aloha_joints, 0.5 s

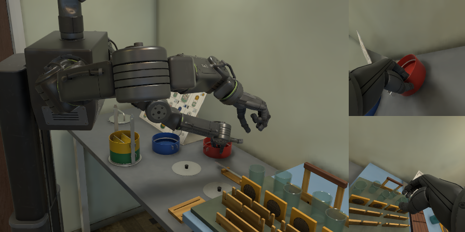R joints 120 49 -120 121 54 -53 76, 544 -142 421, 20 4 -98, 96 21 21, 19, tips 13 24 105, 20 55 106, 6 55 106, -8 33 56, -18 33 50. L joints 37 8 8 33 -53 -66 96, 558 449 45, 2 24 -97, -6 -97 -24, 0, tips 13 -31 105, 17 -45 106, 4 -42 106, -11 -44 103, -23 -54 92. Torso joints 885. Base. Camera 315 -1043 820, 2 92 -38, 100 -2 2
[0.645, 0.146, 0.137, 0.570, -0.922, -1.146, 1.683, 0.00, 0.013, -0.031, 0.105, 0.017, -0.045, 0.106, 0.004, -0.042, 0.106, -0.011, -0.044, 0.103, -0.023, -0.054, 0.092, 2.094, 0.857, -2.090, 2.107, 0.948, -0.917, 1.325, 0.23, 0.013, 0.024, 0.105, 0.020, 0.055, 0.106, 0.006, 0.055, 0.106, -0.008, 0.033, 0.056, -0.018, 0.033, 0.050, 0.885, 0.000, 0.000, 0.000]

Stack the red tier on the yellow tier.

[0.283, 0.137, 0.189, 1.362, -0.717, -1.249, 1.173, 0.00, 0.018, -0.068, 0.083, 0.016, -0.025, 0.094, 0.005, -0.032, 0.099, -0.009, -0.038, 0.100, -0.022, -0.051, 0.091, 2.094, 0.857, -2.090, 2.108, 0.947, -0.918, 1.325, 0.23, 0.013, 0.024, 0.105, 0.020, 0.055, 0.106, 0.006, 0.055, 0.106, -0.008, 0.033, 0.056, -0.018, 0.033, 0.050, 0.885, 0.000, 0.000, 0.000]
